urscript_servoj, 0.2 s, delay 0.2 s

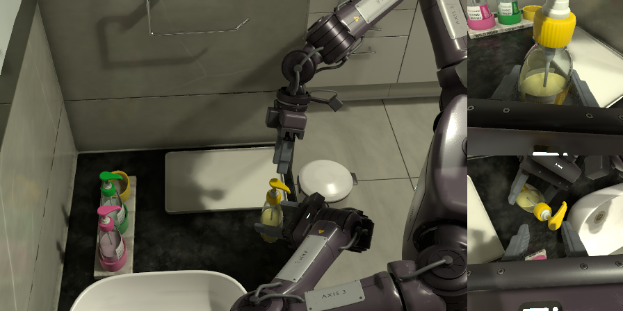R joints 143 39 -123 119 -37 39 -16, 414 -23 1059, 0 48 -88, -37 82 45, 44. L joints 77 29 -107 134 -42 -96 -36, 424 10 913, 93 -16 -34, -17 -99 0, 62. Torso joints 657. Base. Camera 225 827 2014, 22 -64 -73, -94 -33 0
servoj([2.4971, 0.6736, -2.1548, 2.0799, -0.6532, 0.6732, -0.2726]) # right
rq_move(152) # right
servoj([1.3416, 0.5115, -1.8734, 2.3320, -0.7393, -1.6793, -0.6356]) # left
rq_move(111) # left
set_torso([0.657])
set_base([0.000, 0.000, 0.0000])

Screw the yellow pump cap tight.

servoj([2.5706, 0.4670, -2.1796, 2.0069, -0.6740, 0.7423, -1.0519]) # right
servoj([1.3408, 0.5138, -1.8703, 2.3344, -0.7388, -1.6787, -0.6386]) # left
rq_move(133) # left
set_base([0.000, 0.000, 0.0002])
